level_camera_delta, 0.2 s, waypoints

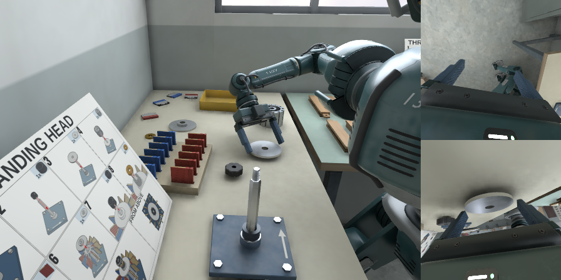R 167 421 801, 35 70 -62, 87 0 49, 110. L 488 274 -75, 1 100 0, -90 1 43, 110. Base. Camera 449, 0 45 89, 100 0 0

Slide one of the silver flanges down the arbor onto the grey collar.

R500510500500500500470 L500500500 B501500500
